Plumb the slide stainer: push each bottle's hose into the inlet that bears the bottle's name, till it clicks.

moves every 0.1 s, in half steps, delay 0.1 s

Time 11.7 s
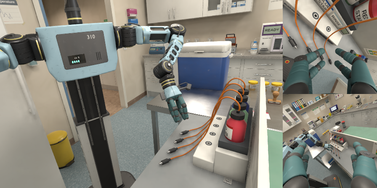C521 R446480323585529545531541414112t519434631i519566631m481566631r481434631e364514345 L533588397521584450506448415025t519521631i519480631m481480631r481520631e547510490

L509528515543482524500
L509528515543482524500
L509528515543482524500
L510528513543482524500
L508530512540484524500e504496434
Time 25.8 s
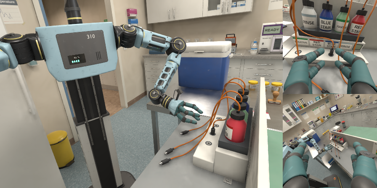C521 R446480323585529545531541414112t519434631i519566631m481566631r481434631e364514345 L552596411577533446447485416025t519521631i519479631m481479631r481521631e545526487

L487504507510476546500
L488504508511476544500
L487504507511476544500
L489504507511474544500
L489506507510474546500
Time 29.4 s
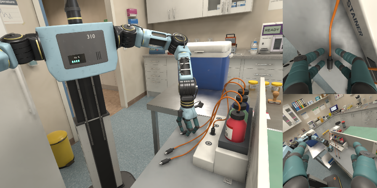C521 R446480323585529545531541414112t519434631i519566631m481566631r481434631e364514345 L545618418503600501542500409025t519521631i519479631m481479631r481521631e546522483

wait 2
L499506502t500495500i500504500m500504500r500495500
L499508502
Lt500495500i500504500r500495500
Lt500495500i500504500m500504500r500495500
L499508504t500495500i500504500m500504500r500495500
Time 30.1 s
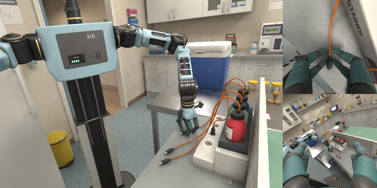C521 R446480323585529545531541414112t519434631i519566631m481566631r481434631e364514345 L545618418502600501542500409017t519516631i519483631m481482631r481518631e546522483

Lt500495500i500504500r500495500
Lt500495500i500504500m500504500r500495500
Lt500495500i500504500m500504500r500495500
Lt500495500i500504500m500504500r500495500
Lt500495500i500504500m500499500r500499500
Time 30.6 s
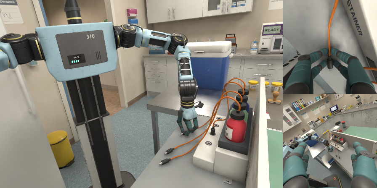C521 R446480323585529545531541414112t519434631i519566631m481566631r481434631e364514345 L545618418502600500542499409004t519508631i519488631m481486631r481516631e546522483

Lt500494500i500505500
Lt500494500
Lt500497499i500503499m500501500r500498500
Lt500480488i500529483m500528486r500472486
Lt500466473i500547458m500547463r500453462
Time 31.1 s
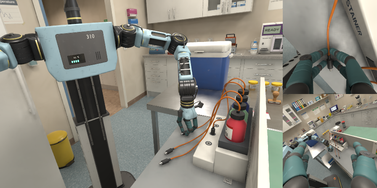C521 R445480323585529545531541414112t519434631i519566631m481566631r481434631e364514345 L545618418503600501542499409002t518506632i519488632m481485631r481515631e546522483

Lt500458459i500552436m500552442r500449441
Lt500459460i500551437r500450442
Li500551438m500550443
Lt500459461r500450443
Lt500459462
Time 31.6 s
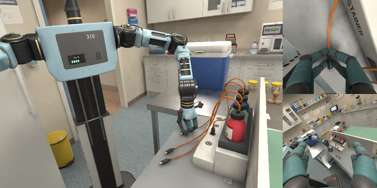C521 R446480323585529545531541414112t519434631i519566631m481566631r481434631e364514345 L545618418502600501542500409000t518506631i519490630m481488630r481512630e546522483

L501506506501500498500i500550439
L499502504499502494500
L499496504500506490500
L499486504498510483500
L499476504497514475500
L496466502493520467500e502486507
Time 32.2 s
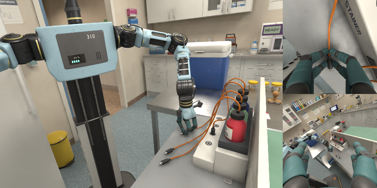C521 R446480323585529545531541414112t519434631i519566631m481566631r481434631e364514345 L545617418510600500538496408000t518506631i519490631m481488630r481512630e546522484

L496460499493522461500
L494460495492526458500
L495464491494526457500
L497468488492526455500
L498474486492526455500
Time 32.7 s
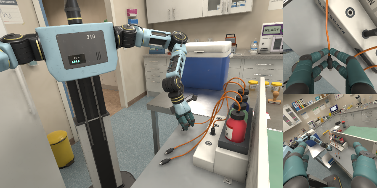C521 R446480323585529545531541414112t519434631i519566631m481566631r481434631e364514345 L545610417536593491519483403000t518506631i519490630m481488630r481512630e546520485

L500476484492526455500
L498478483492526455500
L498476483492526455500
L498478483492526455500
L498478483492528455500
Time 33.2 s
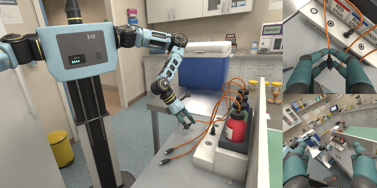C521 R446480323585529545531541414112t519434631i519566631m481566631r481434631e364514345 L546605413560577478495476403000t518506631i519490630m481488630r481512630e546523483

L500478484492528455500
L500478484490528454500
L500478484490526454500
L500478484490526454500
L500478484492526455500
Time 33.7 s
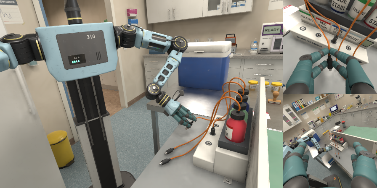C521 R446480323585529545531541414112t519434631i519566631m481566631r481434631e364514345 L546600409574554461469476408000t518505630i519490631m481488630r481512630e545527480

L501478486492526455500
L501478486492528455500
L504482482492528455500
L508484481492528455500
L515492471492526455500
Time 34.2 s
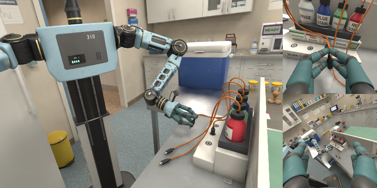C521 R446480323585529545531541414112t519434631i519566631m481566631r481434631e364514345 L547595405578528444446485417000t518505630i519490631m481488630r481512630e544530478

L524496463492526455500
L530504452493524461500e494516459
L533508445495522465500
L530510440495516473500
L526508439496512482500
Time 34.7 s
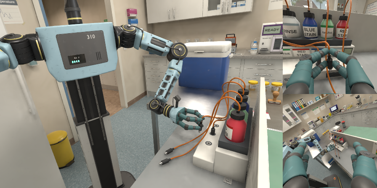C521 R446480323585529545531541414112t519434631i519566631m481566631r481434631e364514345 L553596395573505431431497427000t518505630i519490631m481488630r481512630e543534471

L519506444499508489500
L514504450499504494500
L507502462
L504500472
hold
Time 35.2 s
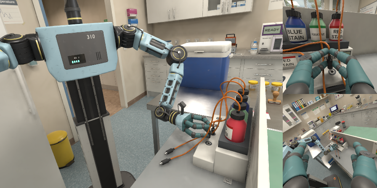C521 R446480323585529545531541414112t519434631i519566631m481566631r481434631e364514345 L556597385571500429429500429000t518505630i519490631m481488630r481512630e541536464

L502498494
hold
L500498500
hold
hold
L497504500504500495500
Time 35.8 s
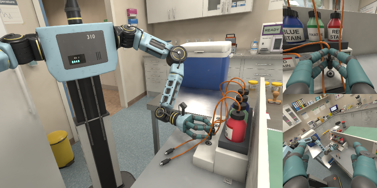C521 R446480323585529545531541414112t519434631i519566631m481566631r481434631e364514345 L556597384571501429429500429000t518505630i519490631m481488630r481512630e541536464

L496508499507500491500
L494512501509500492500
L494512501
L497512500
L499510502
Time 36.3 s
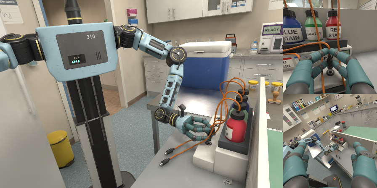C521 R446480323585529545531541414112t519434631i519566631m481566631r481434631e364514345 L555599383571501429429506430000t518505630i519490631m481488630r481512630e540537462

L500510503
L500508503
L500506503
Lm500549444
hold
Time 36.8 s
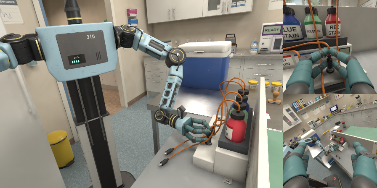C521 R445479323585529545531541414112t519434631i519566631m481566631r481434631e364514345 L555600384571501429429506430000t518505630i519490631m481489630r481511630e540538462

hold
L501508498
L500514500
L500520500
L502524501
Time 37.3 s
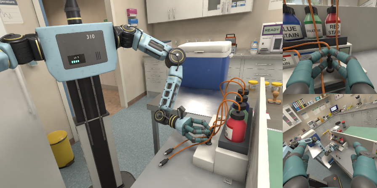C521 R445480323585529545531541414112t519434631i519566631m481566631r481434631e364514345 L555601384571500429429506429000t518505630i519490631m481488630r481511630e539539461

L503524500
L503528500
hold
hold
L504520498
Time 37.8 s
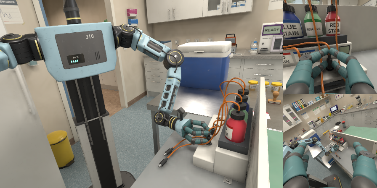C521 R445479323585528545531540414112t519434631i519566631m481566631r481434631e365514345 L555603384571499429430506429000t518505630i519490630m481488630r481511630e538541461

Lr500451444
hold
hold
L503508500
L503500500
L503498500
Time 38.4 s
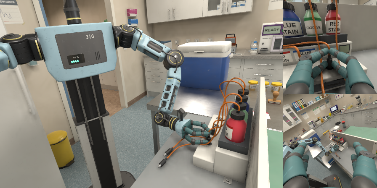C521 R445480323585529545531540414112t519434631i519566631m481566631r481434631e365514345 L555603384571500429429506429000t518505630i519490630m481488630r481511630e538540461

L503494500
hold
hold
hold
hold
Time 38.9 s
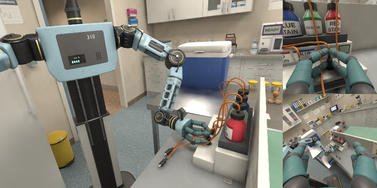C521 R446480323585529545531541414112t519434631i519566631m481566631r481434631e364514345 L555603384571502429429506430000t518505630i519490630m481488630r481511630e539539462

L501498498t500463468i500549447m500548451r500453451
L501500498t500480486i500533476m500533478r500467478
Lt500505499i500503497m500504498r500496498
Lt500515500i500489500m500491501r500509501
L498498503t500516501i500488500m500490501r500510501
L493494509t500514502i500487501m500490502r500510501
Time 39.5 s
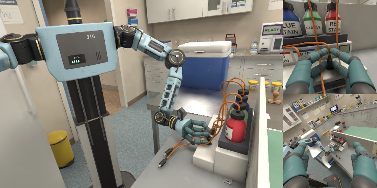C521 R446480323585529545531541414112t519434631i519566631m481566631r481434631e364514345 L555602384571501429429506430016t518517630i519484630m481483630r481516630e539539461

L482488519499498502500t500505501i500494501m500492501r500509501
L472482529501496506500t500500501i500499501m500495501e508488512
L461476540503492512500t500498500i500501500e514482518
L453470547504488521500m500500501r500499500
L451470546505482529500m500503500r500497500
